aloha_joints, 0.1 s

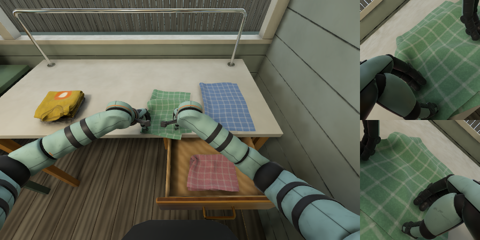R joints 48 13 -39 92 42 -95 83, 538 19 855, 1 17 -98, 100 7 3, 31, tips 13 18 105, 18 61 105, 3 61 106. L joints 48 47 -48 106 56 -79 85, 537 143 854, 1 -17 -98, -100 3 -1, 31, tips 13 -17 104, 18 -61 105, 3 -61 105. Torso joints 243. Base. Head 0 43. Camera 140 0 1363, 64 0 -77, 0 -100 0
[0.836, 0.827, -0.837, 1.843, 0.981, -1.376, 1.490, 0.38, 0.013, -0.017, 0.104, 0.018, -0.061, 0.105, 0.003, -0.061, 0.105, 0.835, 0.222, -0.687, 1.603, 0.725, -1.664, 1.446, 0.38, 0.013, 0.018, 0.105, 0.018, 0.061, 0.105, 0.003, 0.061, 0.106, 0.243, 0.000, 0.000, 0.000, 0.000, 0.751]

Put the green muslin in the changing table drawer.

[0.826, 0.833, -0.837, 1.863, 0.980, -1.386, 1.503, 0.39, 0.012, -0.017, 0.104, 0.018, -0.061, 0.105, 0.003, -0.061, 0.105, 0.820, 0.221, -0.690, 1.624, 0.724, -1.678, 1.455, 0.39, 0.013, 0.017, 0.105, 0.018, 0.060, 0.105, 0.004, 0.060, 0.105, 0.242, 0.000, 0.000, 0.000, -0.003, 0.752]
